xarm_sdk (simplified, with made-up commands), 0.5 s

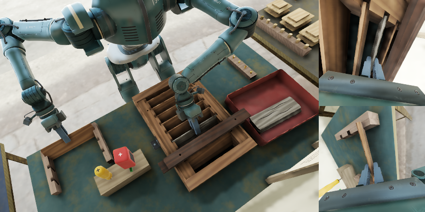R 263 -483 48, 62 0 -79, -79 0 -62, 12. L 517 -17 48, 62 0 -79, 79 1 62, 8. Base. Camera 708 -236 743, -46 19 -87, 51 86 -8
right.set_servo_cartesian([262.8, -482.5, 47.6, -141.8, 0.2, -90.1])
right.set_gripper_position(90)
left.set_servo_cartesian([517.4, -17.1, 48.3, 141.8, 0.3, 90.3])
left.set_gripper_position(64)
base.move(0.0, 0.0, 0.0)

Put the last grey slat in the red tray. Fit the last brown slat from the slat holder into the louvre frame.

right.set_servo_cartesian([259.5, -482.7, 52.3, -141.8, 0.2, -90.1])
right.set_gripper_position(0)
left.set_servo_cartesian([514.2, -17.2, 53.2, 141.7, 0.4, 90.4])
left.set_gripper_position(0)
base.move(0.0, -0.1, 0.0)
